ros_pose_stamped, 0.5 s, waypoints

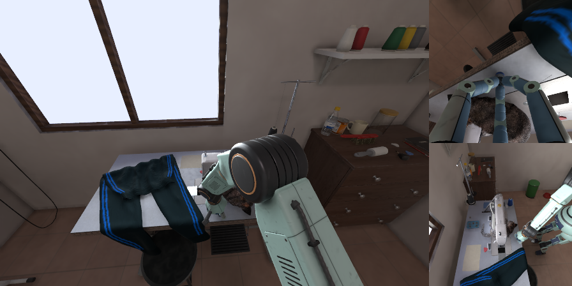R 479 147 34, 16 -17 -97, 88 47 6, 8, tips 0 -12 146, 11 6 146, -11 5 146. Base. Camera 61 204 754, 80 -6 -59, -8 -100 0
pose: {position: {x: 0.4791, y: 0.1475, z: 0.0337}, orientation: {x: 0.516, y: 0.848, z: -0.032, w: 0.115}}
gripper: {position: 0.0080}
thumb: {thumb_x: 0.0000, thumb_y: -0.0119, thumb_z: 0.1457}
index: {index_x: 0.0106, index_y: 0.0058, index_z: 0.1465}
middle: {middle_x: -0.0107, middle_y: 0.0054, middle_z: 0.1462}
base: {forward: 0.0000, left: 0.0000, turn_left: 0.000}

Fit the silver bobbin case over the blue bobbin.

pose: {position: {x: 0.4829, y: 0.1438, z: 0.0259}, orientation: {x: 0.521, y: 0.854, z: -0.002, w: -0.001}}
gripper: {position: 0.0000}
thumb: {thumb_x: 0.0000, thumb_y: -0.0035, thumb_z: 0.1414}
index: {index_x: -0.0019, index_y: -0.0008, index_z: 0.1390}
middle: {middle_x: 0.0018, middle_y: -0.0011, middle_z: 0.1388}
